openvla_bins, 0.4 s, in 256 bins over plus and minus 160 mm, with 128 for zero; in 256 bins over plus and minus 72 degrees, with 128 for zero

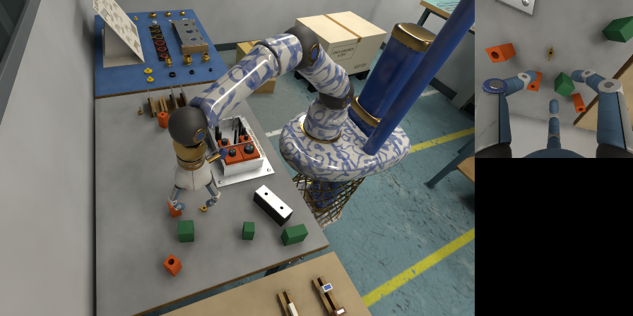R -112 103 669, -8 65 76, 18 76 -63, 63, tips 0 -40 146, 34 20 146, -34 20 146. Base. Camera 705, 7 -64 -77

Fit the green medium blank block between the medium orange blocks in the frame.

114 175 112 128 130 132 114 128 128 128 128 128 128 128 128 128 128 128 128
